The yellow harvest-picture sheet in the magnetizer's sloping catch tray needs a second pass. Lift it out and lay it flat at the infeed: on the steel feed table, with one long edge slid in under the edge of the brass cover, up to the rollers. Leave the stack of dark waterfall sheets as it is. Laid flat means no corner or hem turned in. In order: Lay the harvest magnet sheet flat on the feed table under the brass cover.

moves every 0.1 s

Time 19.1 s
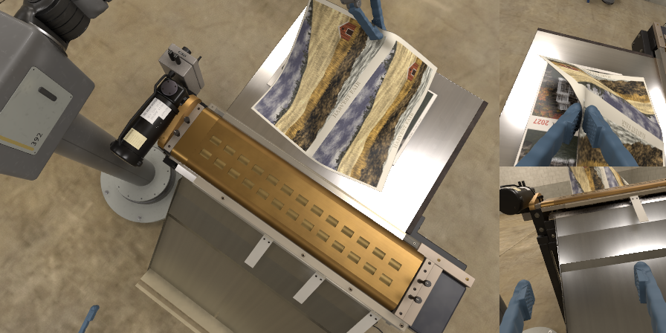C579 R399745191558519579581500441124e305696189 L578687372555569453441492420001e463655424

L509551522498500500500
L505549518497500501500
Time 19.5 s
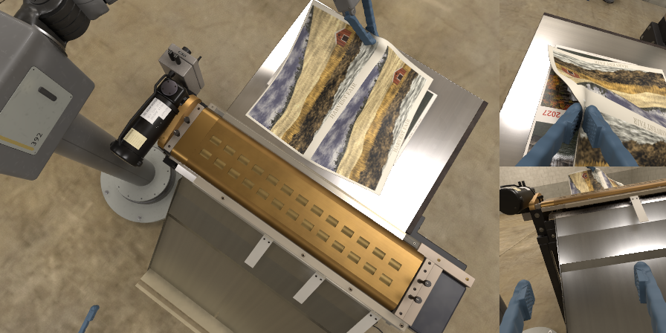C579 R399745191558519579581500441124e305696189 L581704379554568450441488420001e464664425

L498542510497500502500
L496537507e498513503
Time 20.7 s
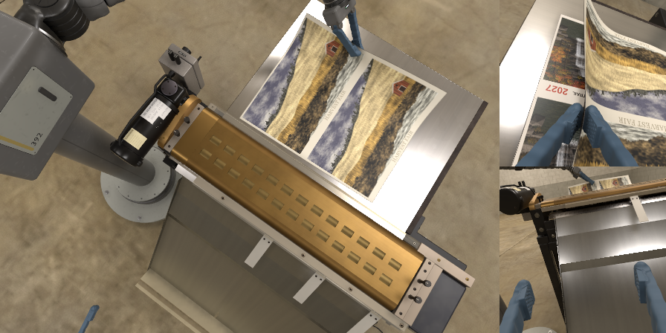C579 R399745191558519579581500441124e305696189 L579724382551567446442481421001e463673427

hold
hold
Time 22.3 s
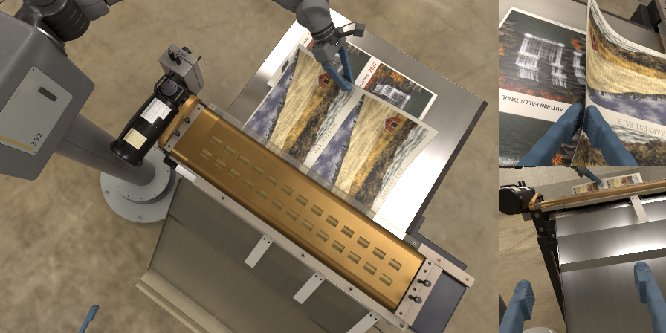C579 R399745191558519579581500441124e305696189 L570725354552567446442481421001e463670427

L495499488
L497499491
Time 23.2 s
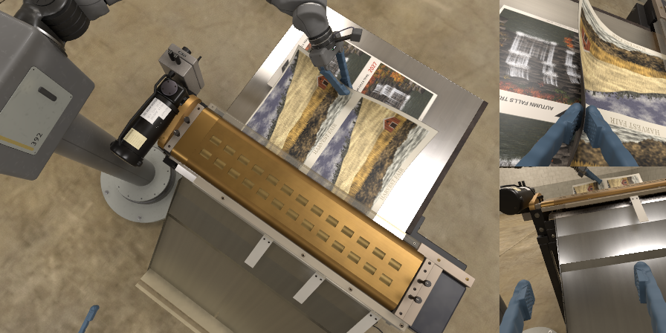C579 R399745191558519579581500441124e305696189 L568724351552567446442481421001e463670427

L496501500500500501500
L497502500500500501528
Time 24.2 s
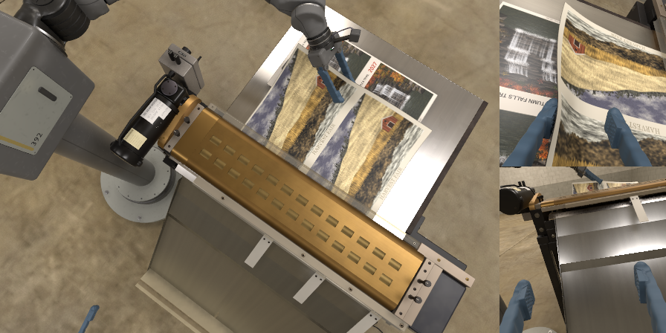C579 R399745191558519579581500441124e305696189 L567725351551567446442481421063e462669428

L504505506
L506508509500500500521
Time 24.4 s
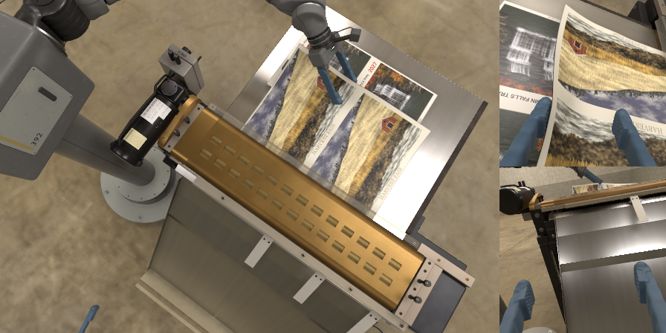C579 R399745191558519579581500441124e305696189 L567726352551567446442480421082e462669428

L508510511
L509511512500500500515
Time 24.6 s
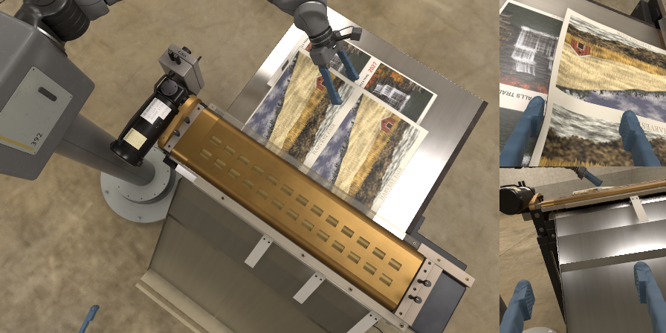C579 R399745191558519579581500441124e305696189 L569728354551567446442480421100e463670427

L509509514
L508506516500500500507
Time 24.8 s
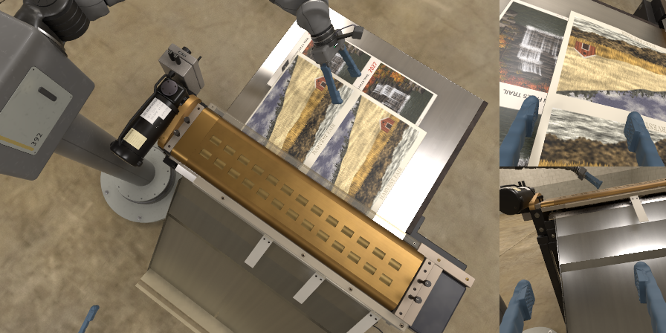C579 R399745191558519579581500441124e305696189 L570729356551567446442480421112e463671427

L505500520
L502491522500500500505
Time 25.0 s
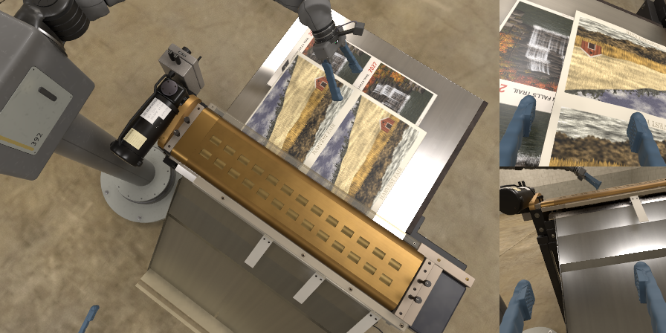C579 R399745191558519579581500441124e305696189 L571729360551567446442480421118e463672427

L496478524
L490468524500500500504
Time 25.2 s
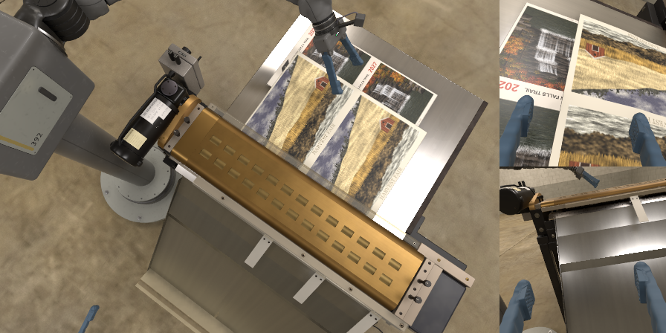C579 R399745191558519579581500441124e305696189 L571725364551567446442480421122e461671429

L483458524
L478454524
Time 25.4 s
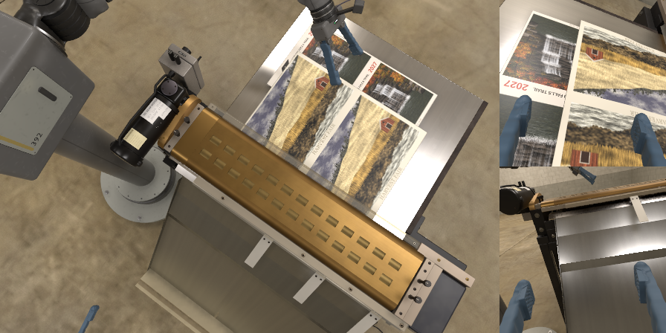C579 R399745191558519579581500441124e305696189 L568718368551567446442480421123e458669434

L477454522500500500500
L479459520
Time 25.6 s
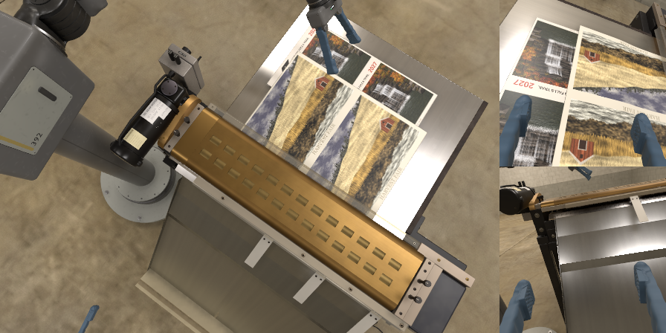C579 R399745191558519579581500441124e305696189 L564709372551567446442481421123e454666439

L485469514
L490479510
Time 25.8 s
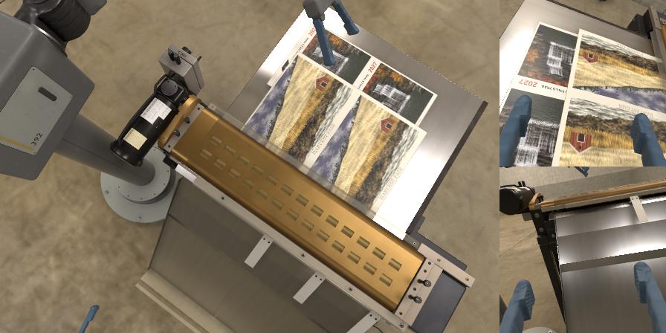C579 R399745191558519579581500441124e305696189 L561704375551567446442481421123e451665443

L495488505
hold
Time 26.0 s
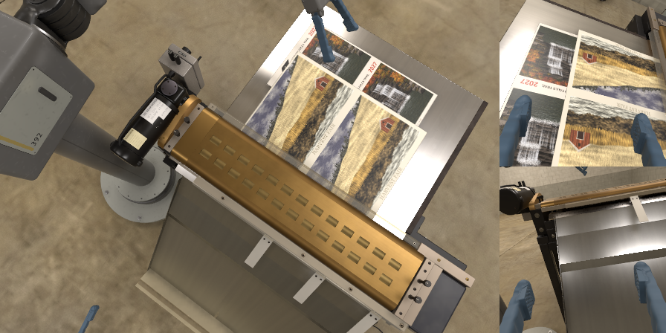C579 R399745191558519579581500441124e305696189 L560702376551567446442481421123e450664444

hold
L500500499
hold
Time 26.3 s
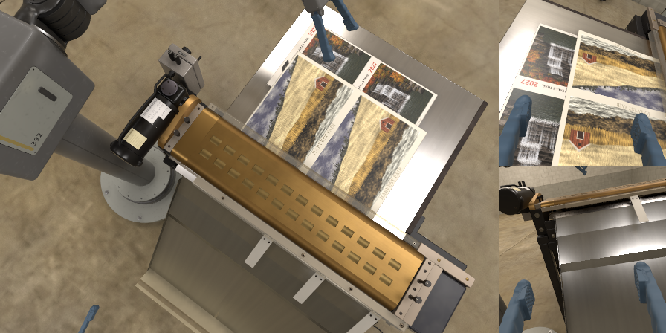C579 R399745191558519579581500441124e305696189 L560702376551567446442480421123e450664444

hold
hold
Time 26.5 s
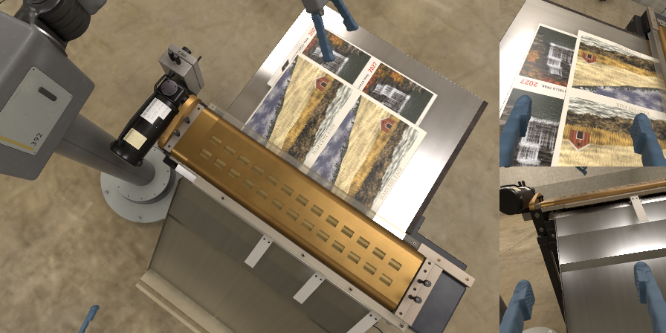C579 R399745191558519579581500441124e305696189 L560702376551567446442480421123e450664444

hold
hold
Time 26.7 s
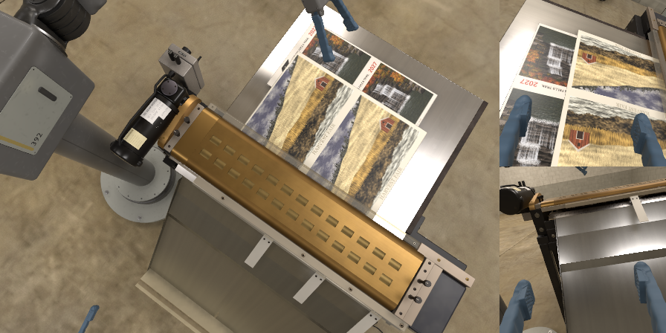C579 R399745191558519579581500441124e305696189 L560702376551567446442480421123e450664444

hold
hold
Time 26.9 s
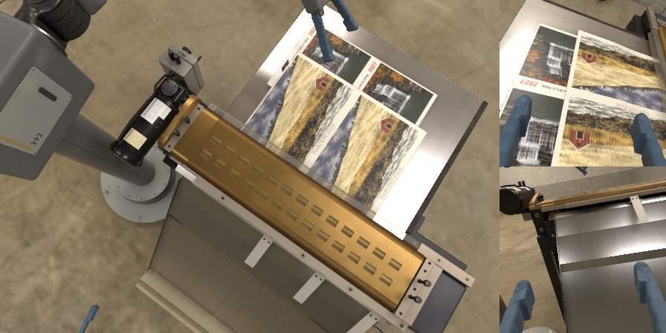C579 R399745191558519579581500441124e305696189 L560702376551567446442480421123e450664444

hold
hold
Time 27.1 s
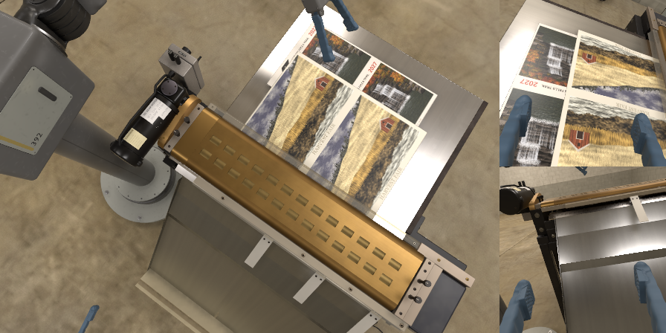C579 R399745191558519579581500441124e305696189 L560702376551567446442480421123e450664444

done
